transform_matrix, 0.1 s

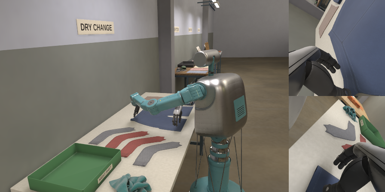R 272 169 863, 0 0 -100, -19 98 0, 52, tips 15 13 125, 21 81 126, 4 81 125. L 692 223 862, 25 10 -96, -51 86 -4, 52, tips 15 -14 125, 21 -81 126, 4 -81 125. Base. Camera -692 1511 1539, 68 -69 -26, -72 -69 -5
right matrix: -0.981 -0.192 0.003 0.272 -0.192 0.981 0.003 0.169 -0.004 0.002 -1.000 0.863; gripper: 0.052; thumb: 0.015 0.013 0.125; index: 0.021 0.081 0.126; middle: 0.004 0.081 0.125
left matrix: -0.824 -0.507 0.253 0.692 -0.498 0.861 0.105 0.223 -0.271 -0.040 -0.962 0.862; gripper: 0.052; thumb: 0.015 -0.014 0.125; index: 0.021 -0.081 0.126; middle: 0.004 -0.081 0.125
base: 0.000 0.000 0.000

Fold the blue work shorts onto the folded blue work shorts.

right middle: 0.004 0.080 0.125
left matrix: -0.823 -0.507 0.255 0.692 -0.498 0.861 0.105 0.223 -0.273 -0.041 -0.961 0.862; thumb: 0.015 -0.013 0.125
